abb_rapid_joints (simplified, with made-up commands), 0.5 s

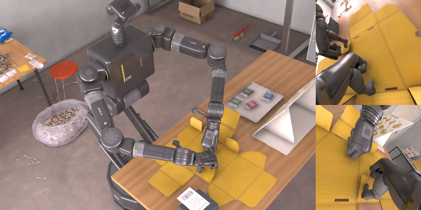R joints 67 23 -72 59 103 -50 -55, 594 -50 14, 6 16 -99, 29 94 17, 10, tips 16 17 106, 20 42 63, 6 43 74, -10 40 66, -21 39 60. L joints 84 23 -103 77 93 -51 -22, 508 53 -8, -6 26 -96, -26 93 26, 12, tips 17 -16 107, 21 -42 63, 6 -43 74, -10 -40 66, -21 -39 60. Torso joints 266. Base. Camera 1310 -858 1381, -59 46 -66, 69 71 -11
T_ROB_R: MoveAbsJ [67.2,22.8,-71.8,58.5,102.5,-50.4,-55.4], v10, fine, tool0;
T_ROB_R: g_MoveTo 10.2;
T_ROB_R: Set_thumb [16.0,17.5,106.4];
T_ROB_R: Set_index [20.4,41.9,63.3];
T_ROB_R: Set_middle [5.9,43.4,74.4];
T_ROB_R: Set_ring [-9.9,40.3,66.0];
T_ROB_R: Set_little [-21.3,38.9,59.8];
T_ROB_L: MoveAbsJ [83.7,22.6,-103.3,76.8,92.6,-50.9,-22.2], v10, fine, tool0;
T_ROB_L: g_MoveTo 11.8;
T_ROB_L: Set_thumb [16.6,-15.8,106.8];
T_ROB_L: Set_index [20.9,-42.2,63.3];
T_ROB_L: Set_middle [6.5,-42.8,74.1];
T_ROB_L: Set_ring [-9.9,-40.3,65.7];
T_ROB_L: Set_little [-21.5,-39.4,59.8];
Set_torso [265.5];
Set_base [0.0,0.0,0.0];

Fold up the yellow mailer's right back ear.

T_ROB_R: MoveAbsJ [72.0,29.7,-72.4,62.3,104.3,-57.0,-53.7], v150, fine, tool0;
T_ROB_R: g_MoveTo 10.5;
T_ROB_R: Set_thumb [16.7,17.2,106.3];
T_ROB_R: Set_index [21.1,41.9,63.7];
T_ROB_R: Set_middle [5.8,43.5,73.8];
T_ROB_R: Set_ring [-10.2,40.0,66.7];
T_ROB_R: Set_little [-20.7,38.8,59.2];
T_ROB_L: MoveAbsJ [82.4,22.6,-103.4,76.0,92.9,-50.0,-23.5], v20, fine, tool0;
T_ROB_L: g_MoveTo 10.6;
T_ROB_L: Set_thumb [16.3,-17.2,106.6];
T_ROB_L: Set_index [21.0,-41.5,63.9];
T_ROB_L: Set_middle [6.4,-43.2,74.6];
T_ROB_L: Set_ring [-10.5,-40.4,65.9];
T_ROB_L: Set_little [-20.5,-39.3,59.3];
Set_torso [264.3];
Set_base [0.1,0.0,0.0];
